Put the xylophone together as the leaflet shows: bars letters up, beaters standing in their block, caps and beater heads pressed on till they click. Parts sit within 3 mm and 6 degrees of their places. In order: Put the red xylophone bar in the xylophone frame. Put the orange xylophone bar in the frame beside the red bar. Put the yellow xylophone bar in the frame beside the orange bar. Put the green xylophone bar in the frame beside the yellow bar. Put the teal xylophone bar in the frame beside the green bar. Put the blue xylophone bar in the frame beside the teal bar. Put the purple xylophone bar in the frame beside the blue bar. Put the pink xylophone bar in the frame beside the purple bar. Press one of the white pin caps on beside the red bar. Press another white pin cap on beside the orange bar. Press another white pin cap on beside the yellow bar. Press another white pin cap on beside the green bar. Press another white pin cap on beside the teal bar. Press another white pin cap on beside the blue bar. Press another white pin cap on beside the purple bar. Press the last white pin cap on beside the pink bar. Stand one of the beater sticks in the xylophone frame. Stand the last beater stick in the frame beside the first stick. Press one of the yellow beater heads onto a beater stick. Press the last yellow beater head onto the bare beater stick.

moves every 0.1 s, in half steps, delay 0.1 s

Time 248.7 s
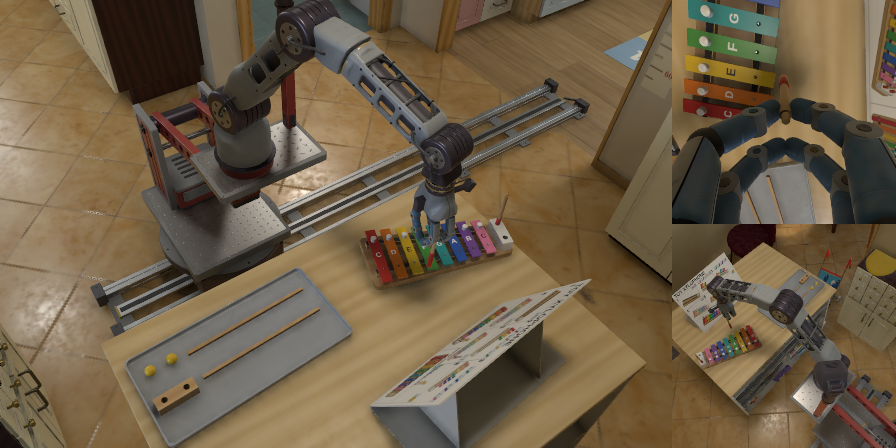C548 R557751469500600500549500413004t518492646i518511646m482506646r482495646e490667530

R602500554500480500500
R602502552500482498500
R602500552500484498500
R600500552500484500500
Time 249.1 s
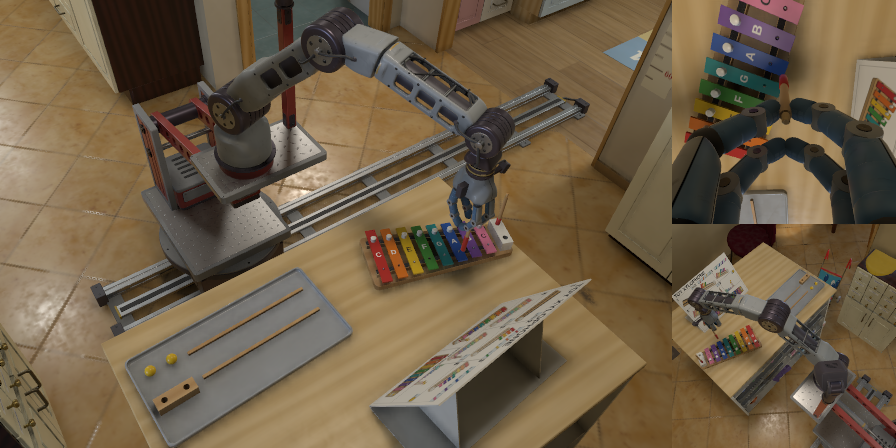C548 R579751480500600500561500421004t518492646i518511646m482506646r482495646e503676532

R596504552500486500500
R589508546500488498500
R570514536
R549516525500496498500
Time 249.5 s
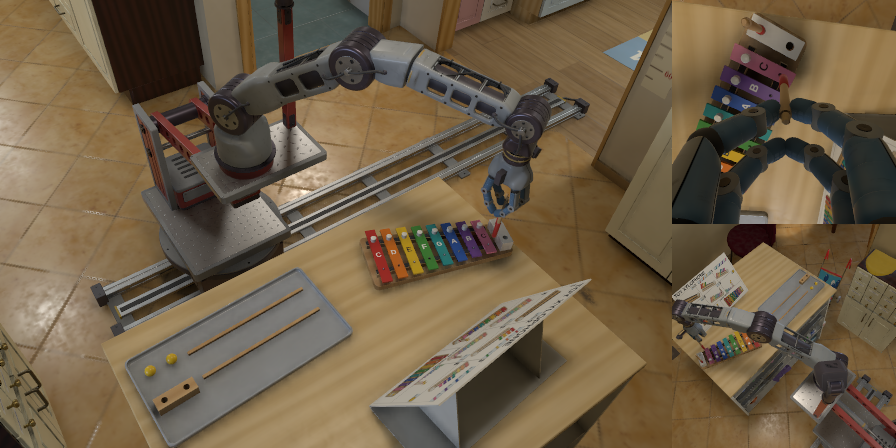C548 R599752491500600500568500427004t518492646i518511646m482506646r482495646e516690534

R524512513
R507504505
hold
hold
